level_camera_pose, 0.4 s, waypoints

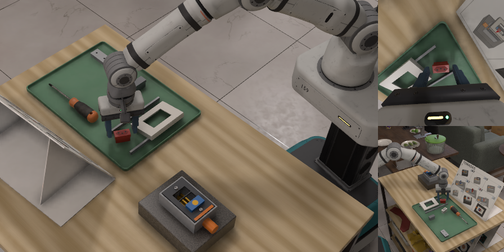R -100 1277 1106, 0 100 1, -96 0 -28, 58. Camera 1320, 5 75 66, 100 -6 0
R475819527500600501404500472058

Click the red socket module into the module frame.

R475821527
